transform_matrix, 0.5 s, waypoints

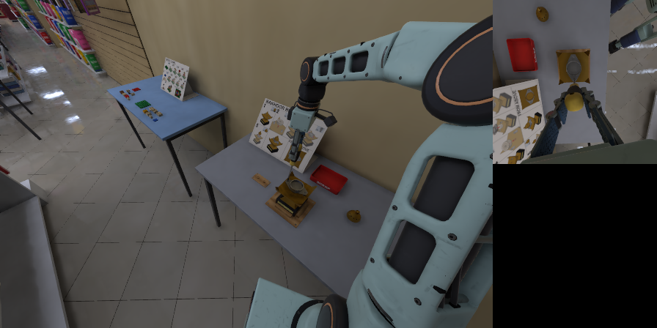R 516 152 316, -1 0 -100, -98 20 1, 31. Base. Camera -4 162 750, 66 23 -72, 34 -94 0
matrix: -0.200 -0.980 -0.009 0.516 -0.980 0.200 -0.001 0.152 0.002 0.009 -1.000 0.316; gripper: 0.031
base: 0.000 0.000 0.000

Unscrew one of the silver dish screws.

matrix: -0.983 -0.182 -0.001 0.519 -0.182 0.983 -0.002 0.152 0.002 -0.001 -1.000 0.316; gripper: 0.021
